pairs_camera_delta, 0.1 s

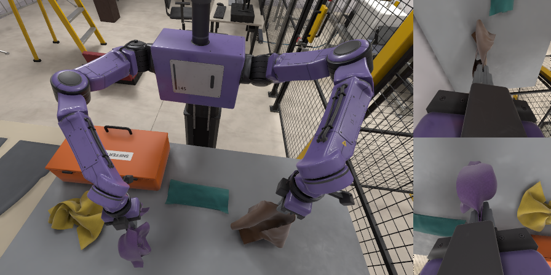R -244 285 615, 0 73 68, -98 13 -14, 9. L 212 194 523, -4 62 78, 44 -69 57, 2. Base. Camera 1657, 4 -62 -78

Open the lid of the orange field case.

R: position x=+35 y=+8 z=-10 rotation rx=-5.8 ry=-0.6 rz=-3.1 grip=-4 | L: position x=+26 y=-35 z=-19 rotation rx=+0.7 ry=-2.1 rz=-2.7 grip=-2 | base forward=+0 left=+0 turn_left=+0.0
